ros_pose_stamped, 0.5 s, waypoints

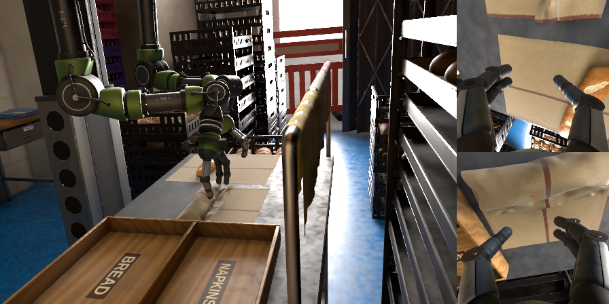R 386 -154 87, 3 5 -100, 9 99 5, 67, tips 0 -43 146, 12 41 146, -12 42 146. L 352 127 81, 29 1 -96, -96 0 -29, 68, tips 0 43 145, 12 -42 147, -12 -42 146. Base. Camera 717 -1063 470, -29 91 -29, 96 28 -8
right_pose: {position: {x: 0.3865, y: -0.1538, z: 0.0871}, orientation: {x: 0.048, y: 0.998, z: 0.026, w: 0.015}}
right_gripper: {position: 0.0675}
right_thumb: {thumb_x: 0.0000, thumb_y: -0.0431, thumb_z: 0.1456}
right_index: {index_x: 0.0115, index_y: 0.0413, index_z: 0.1463}
right_middle: {middle_x: -0.0115, middle_y: 0.0416, middle_z: 0.1465}
left_pose: {position: {x: 0.3524, y: 0.1267, z: 0.0810}, orientation: {x: -0.701, y: 0.698, z: -0.099, w: 0.105}}
left_gripper: {position: 0.0676}
left_thumb: {thumb_x: 0.0000, thumb_y: 0.0430, thumb_z: 0.1454}
left_index: {index_x: 0.0115, index_y: -0.0417, index_z: 0.1465}
left_middle: {middle_x: -0.0115, middle_y: -0.0417, middle_z: 0.1463}
base: {forward: 0.0000, left: 0.0000, turn_left: 0.000}

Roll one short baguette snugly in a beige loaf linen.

right_pose: {position: {x: 0.4359, y: -0.1767, z: 0.0781}, orientation: {x: 0.372, y: 0.923, z: 0.046, w: 0.086}}
right_gripper: {position: 0.0678}
right_thumb: {thumb_x: 0.0000, thumb_y: -0.0430, thumb_z: 0.1453}
right_index: {index_x: 0.0115, index_y: 0.0417, index_z: 0.1463}
right_middle: {middle_x: -0.0115, middle_y: 0.0412, middle_z: 0.1465}
left_pose: {position: {x: 0.3993, y: 0.0623, z: 0.0753}, orientation: {x: -0.699, y: 0.702, z: -0.101, w: 0.091}}
left_gripper: {position: 0.0679}
left_thumb: {thumb_x: 0.0000, thumb_y: 0.0427, thumb_z: 0.1454}
left_middle: {middle_x: -0.0115, middle_y: -0.0416, middle_z: 0.1463}
base: {forward: 0.0001, left: 0.0000, turn_left: 0.000}
